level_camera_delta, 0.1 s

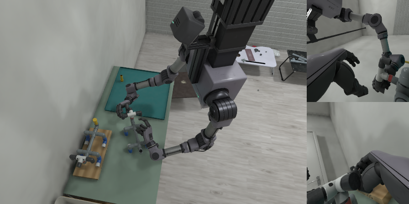R -176 1255 755, 13 16 -98, -80 -56 -20, 25, tips 12 28 123, 23 71 127, 5 66 128, -12 43 55, -28 40 51. L -59 1217 660, -77 12 63, -29 80 -52, 73, tips 14 -3 124, 24 -91 125, 5 -91 126, -11 -40 66, -27 -38 59. Base. Camera 1428, 2 82 57, 100 -3 0

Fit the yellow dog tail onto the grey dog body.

R500500501500500500485t503514496i500492498m500493498r500500500l500500500 L500500500500500500501t500500500i500500500m500500500r500500500l500500500 B500500500
